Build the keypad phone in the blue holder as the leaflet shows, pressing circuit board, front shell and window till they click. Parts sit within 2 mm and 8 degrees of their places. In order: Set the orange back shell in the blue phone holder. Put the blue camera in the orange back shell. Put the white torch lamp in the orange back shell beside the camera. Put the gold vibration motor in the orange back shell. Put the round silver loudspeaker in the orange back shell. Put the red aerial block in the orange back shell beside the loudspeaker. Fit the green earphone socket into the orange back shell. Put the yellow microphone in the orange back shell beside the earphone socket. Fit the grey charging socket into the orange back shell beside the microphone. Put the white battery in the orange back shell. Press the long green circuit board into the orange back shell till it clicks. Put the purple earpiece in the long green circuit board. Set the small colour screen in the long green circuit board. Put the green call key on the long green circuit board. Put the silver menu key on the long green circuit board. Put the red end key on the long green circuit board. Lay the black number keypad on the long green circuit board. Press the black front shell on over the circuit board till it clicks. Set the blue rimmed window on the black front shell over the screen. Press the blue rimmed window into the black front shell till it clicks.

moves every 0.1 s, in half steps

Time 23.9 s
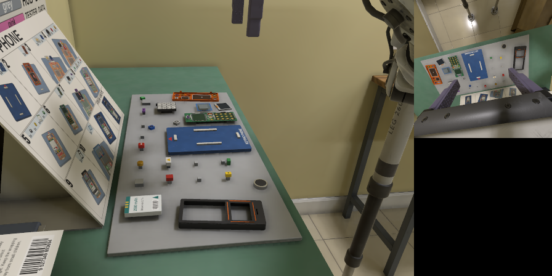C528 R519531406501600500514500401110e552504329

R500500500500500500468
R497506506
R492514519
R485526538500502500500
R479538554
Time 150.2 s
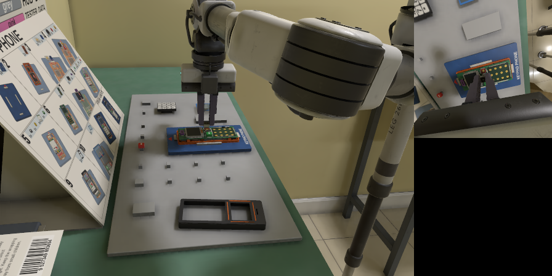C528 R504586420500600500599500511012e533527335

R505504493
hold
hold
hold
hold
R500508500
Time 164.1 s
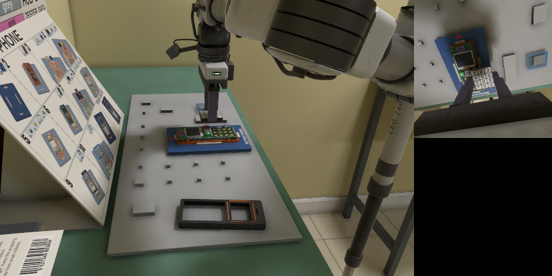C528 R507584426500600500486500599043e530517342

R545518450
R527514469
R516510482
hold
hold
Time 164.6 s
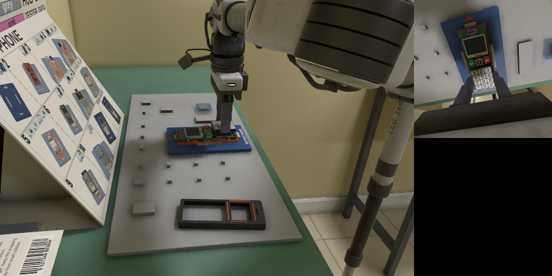C528 R513586420501600500486500599043e537518334

hold
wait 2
R500506500
R500512500502502500500
R500514500
R500508500
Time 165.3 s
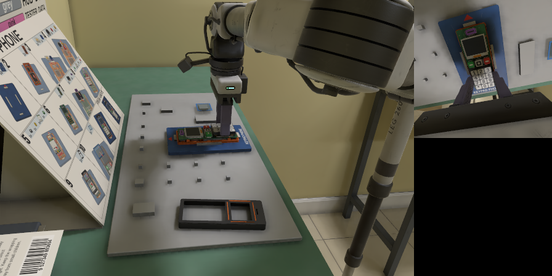C528 R513588420501600500487500599043e537519334

R500504500
R500504500
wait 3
R500500500500500500503
hold
hold
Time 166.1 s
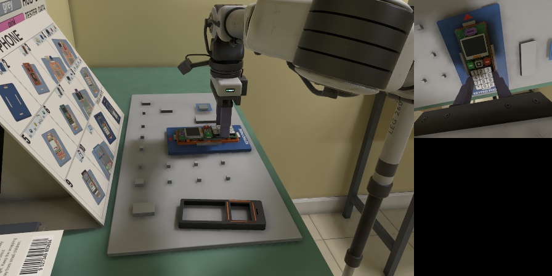C528 R513589420501600500487500599043e536520334

hold
hold
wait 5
R500492500
R500484498
R499480486
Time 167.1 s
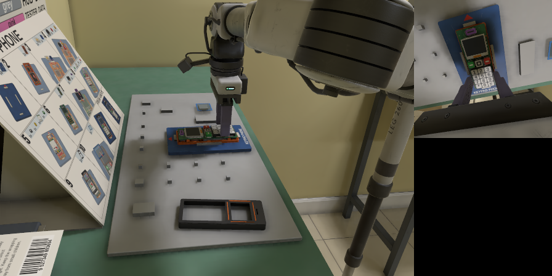C528 R513588420501600500487500599046e537519334

R499480468500502500500
R499484444500504500500
R497488426500504500526
R495494408500506500500
R494498396498506500500e581522438
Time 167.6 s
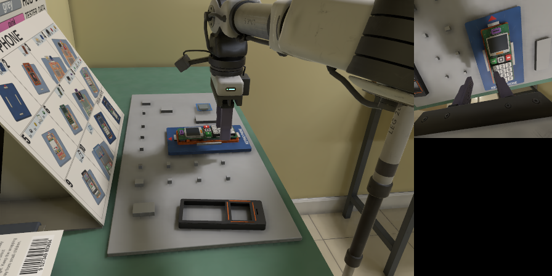C528 R512584405501600501490499599052e549519323

R495500388498506500500
R495500388498506500500
R495500388498506500500
R493502388500506500500
R493506388500506500500
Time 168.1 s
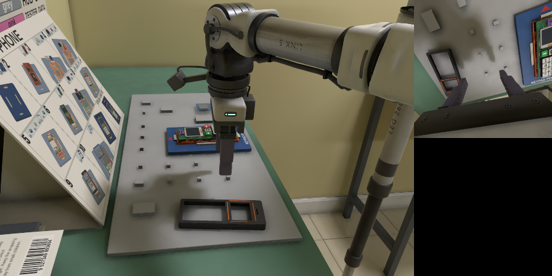C528 R511584377500600500495500600072e572525310

R494512392498506500500
R496518410498506500500
R498522434
R498516458
R500510478498502500500
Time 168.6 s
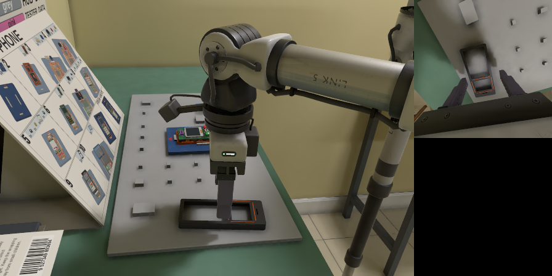C528 R510588357500600501499499600072e585530306

R499504490
hold
hold
hold
hold
R500510500
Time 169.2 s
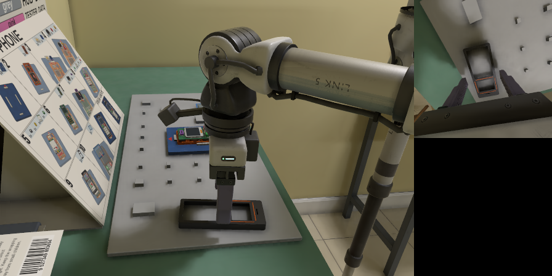C528 R510589355500600500500500600072e585530306

R500520500
R500522500502500500500
R500518500
R500514500
R500510500
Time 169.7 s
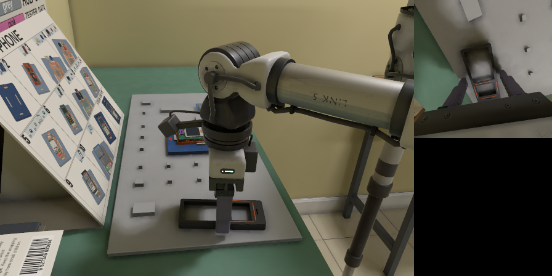C528 R510593355500600501500499600072e585532306

R500506500
hold
hold
R500500500500500500480
hold
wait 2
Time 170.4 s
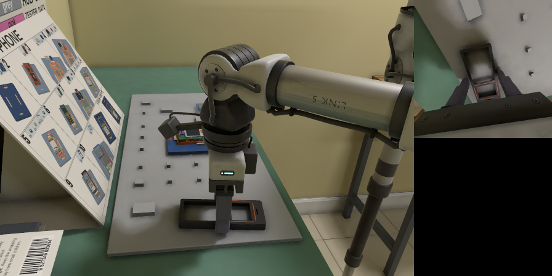C528 R510594355500600501500499600057e585533306

hold
hold
R502500500500500500494
hold
R500500500
hold
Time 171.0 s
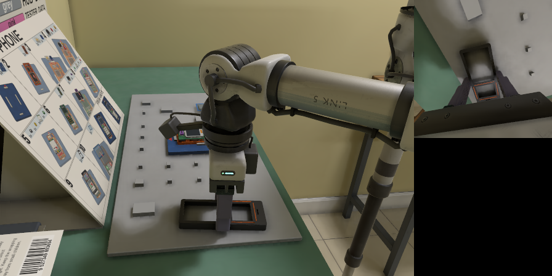C528 R510594355500600501500499600057e585533306

hold
hold
R500492500
R500482502500502500500
R499462510500512500500
R498450520500526500500e484486505
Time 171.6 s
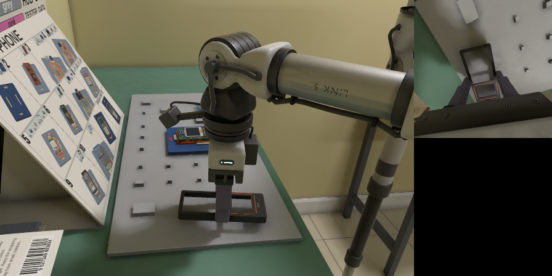C528 R510589357500600501506499600057e585531306

R497450534500546500500
R496462547500564500500
R494480561500582500500
R494492569500592500500
R495500573500598500500
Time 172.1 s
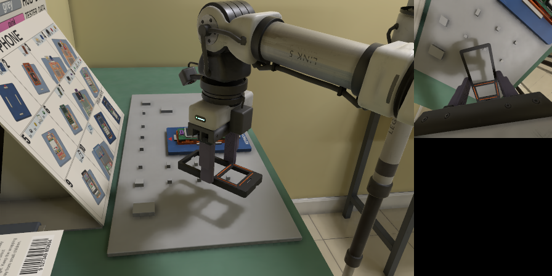C528 R509582370500600500565500576057e575530308

R495500573500598500500
R493500573500598500500
R493500571500598500500
R493500571500598500500
R495500571500598500500
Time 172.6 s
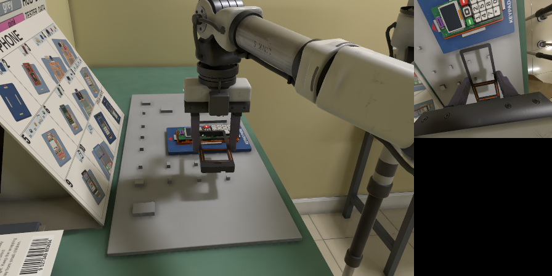C528 R507582389500600500600500500057e559533314

R493500573500598500500
R493500573500598500500
R493500573500598500500
R495500571502598500500
R495504571502598500500
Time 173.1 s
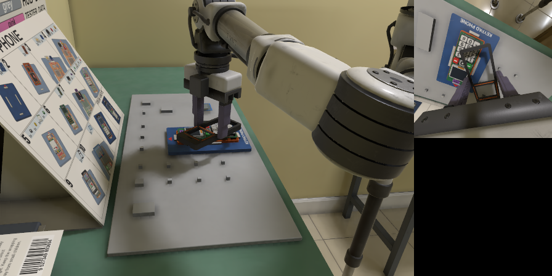C528 R505582407501600500565500424057e542536324

R494510569500594500500e442524548
R495514559500578502500
R496516543500558502500
R496512524500536500500
R497508514500520500500
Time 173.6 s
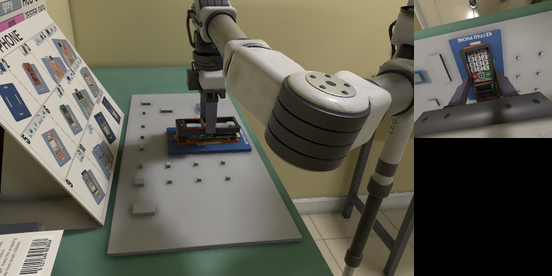C528 R504585418501600500517500401057e532541333

R499504506500510500500
hold
hold
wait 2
R502506502
R502512502
